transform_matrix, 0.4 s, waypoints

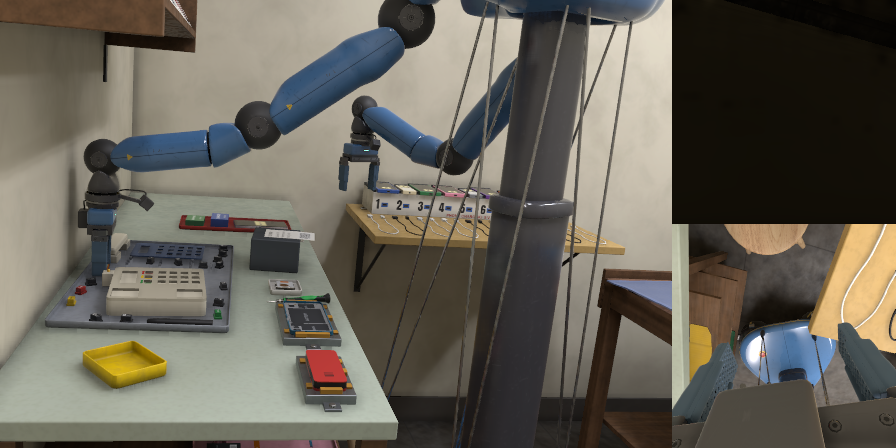R 567 -66 136, 0 0 -100, 0 -100 0, 94. L 373 725 20, 0 0 -100, 93 -37 0, 75. Base. Camera -1040 1138 441, 80 -57 -21, -56 -82 8
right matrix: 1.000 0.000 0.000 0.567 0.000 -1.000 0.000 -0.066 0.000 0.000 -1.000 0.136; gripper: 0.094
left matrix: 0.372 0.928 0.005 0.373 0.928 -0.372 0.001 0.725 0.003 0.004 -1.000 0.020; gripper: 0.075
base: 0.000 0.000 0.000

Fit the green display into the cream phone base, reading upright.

right matrix: 1.000 0.000 0.000 0.567 0.000 -1.000 0.000 -0.065 0.000 0.000 -1.000 0.136
left matrix: 0.372 0.928 -0.002 0.372 0.928 -0.372 0.003 0.726 0.002 -0.003 -1.000 0.033; gripper: 0.070
base: 0.000 0.000 -0.001
